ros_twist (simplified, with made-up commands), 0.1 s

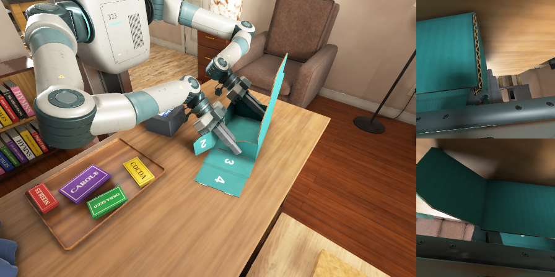R 681 -134 25, 74 3 -67, -4 100 0, 2. L 698 94 41, 82 7 -57, -9 100 0, 8. Base. Camera 839 -640 522, -36 67 -66, 87 49 2

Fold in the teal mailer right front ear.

right_twist: {linear: {x: 0.000, y: 0.000, z: 0.000}, angular: {x: 0.00, y: 0.00, z: 0.00}}
right_gripper: {position: 0.000}
left_twist: {linear: {x: 0.000, y: 0.000, z: 0.000}, angular: {x: 0.00, y: 0.00, z: 0.00}}
left_gripper: {position: 0.000}
cmd_vel: {linear: {x: 0.000, y: 0.000}, angular: {z: 0.00}}
